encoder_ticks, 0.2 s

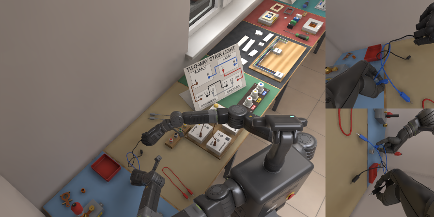R joints 80 -11 -84 51 105 -30 -102, 555 295 121, 66 48 -58, -59 81 0, 0, tips 10 39 123, 25 56 125, 7 45 63, -10 43 56, -22 42 51. L joints 59 93 -76 131 36 -57 105, 391 394 64, 20 -24 -95, -76 -65 0, 1, tips 16 -36 124, 16 -59 125, 7 -45 63, -10 -43 56, -22 -42 51. Torso joints 274. Base. Camera -217 588 1379, 55 -30 -78, -51 -86 -3
2957,1918,1088,2630,3245,1709,891,0,10,39,123,25,56,125,7,45,63,-10,43,56,-22,42,51,2722,3111,1179,3543,2463,1400,3244,1,16,-36,124,16,-59,125,7,-45,63,-10,-43,56,-22,-42,51,274,0,0,2048

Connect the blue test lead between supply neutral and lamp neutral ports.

2964,1921,1087,2627,3240,1711,907,0,19,58,116,20,37,116,7,45,63,-11,43,56,-21,41,51,2761,3126,1253,3530,2616,1349,2985,0,16,-43,121,17,-52,123,7,-45,63,-10,-42,55,-21,-41,51,274,0,0,2048
